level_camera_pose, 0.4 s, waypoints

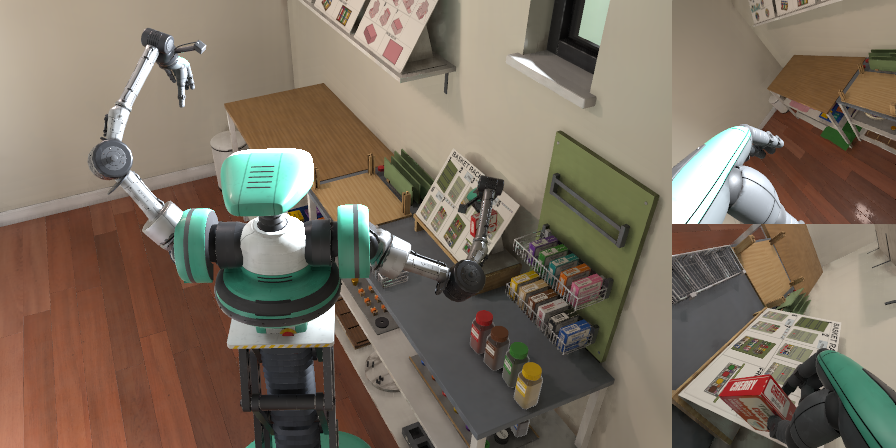R 431 1200 1632, 40 91 13, -42 6 90, 12, tips 15 28 124, 15 65 125, 7 45 63, -10 42 56, -22 42 51. L -459 750 1648, 0 100 0, -1 0 -100, 96, tips 15 12 123, 21 -106 124, 4 -106 125, -13 -107 122, -28 -104 102. Base. Camera 1543, -2 60 80, 100 4 0
R608800658540591513458506590012t500500500i500500500m500500500r500500500l500500500 L385687662500600500499500400096t500500500i500500500m500500500r500500500l500500500 B500500500

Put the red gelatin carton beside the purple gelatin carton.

R632782634541591507461510592000t501515496i503483495
